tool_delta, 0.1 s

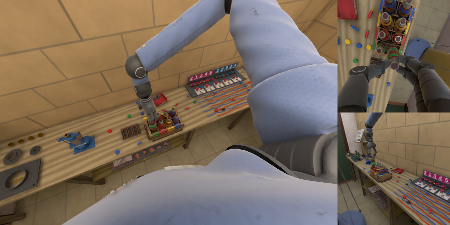R -115 652 386, 1 100 -2, 55 -2 -83, 13, tips 0 -20 176, 15 16 178, -15 16 177. Base. Head -15 57. Camera 1725, 0 84 54, 100 0 0

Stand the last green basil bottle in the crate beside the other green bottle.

R501501506500500500487t500518492i500483493m500487494
